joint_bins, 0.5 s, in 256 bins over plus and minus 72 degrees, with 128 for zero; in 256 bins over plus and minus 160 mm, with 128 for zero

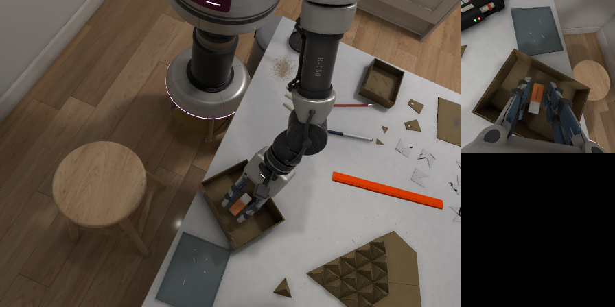R joints -38 76 74 -61 28 -66, 575 294 788, 45 -17 -88, -36 -93 0, 36. Torso joints 145. Camera 790 243 1521, -40 -2 -92, -38 91 15

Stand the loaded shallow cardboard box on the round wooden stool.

128 114 141 131 130 127 76 128
